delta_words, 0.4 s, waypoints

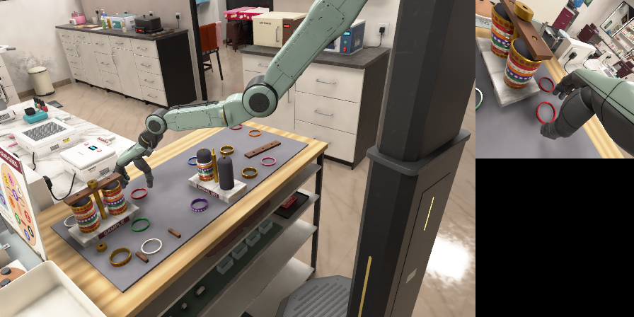R -406 663 983, 0 100 0, -99 0 13, 77, tips 20 8 149, 28 104 150, 5 104 150, -16 105 146. Base. Camera 723, -4 51 86, 100 7 0

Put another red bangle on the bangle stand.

R left 2 down 15 near 1 cw 3 open 1t500500500i500500500m500500500r500500500 B500500500
